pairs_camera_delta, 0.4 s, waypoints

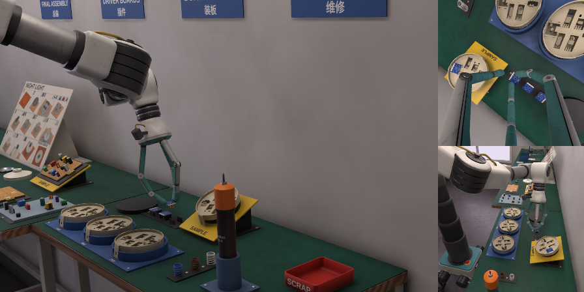R -119 129 1638, 26 96 -3, -58 18 79, 28, tips 0 -25 199, 15 10 201, -15 10 201. Camera 1344, -6 -97 -23

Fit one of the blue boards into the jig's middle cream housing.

position x=-86 y=+14 z=-63 rotation rx=-1.3 ry=-12.2 rz=-2.8 grip=-15 thumb thumb_x=+0 thumb_y=+0 thumb_z=+0 index index_x=-4 index_y=+0 index_z=-1 middle middle_x=+4 middle_y=+0 middle_z=-1
